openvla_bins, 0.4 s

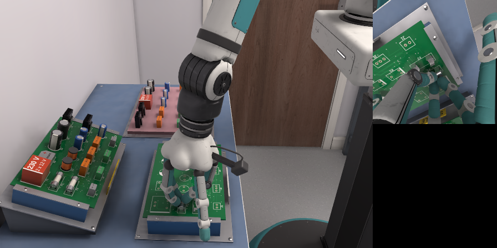R -9 143 672, -16 88 44, -99 -12 -13, 2, tips 0 -7 145, 104 -34 137, 6 10 147, -6 6 147, -105 -34 137. Base. Camera 516, -1 -86 -51

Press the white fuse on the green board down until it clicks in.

129 126 127 120 107 115 0 128 130 127 128 128 128 126 126 127 130 126 126 130 128 130 128 128 128
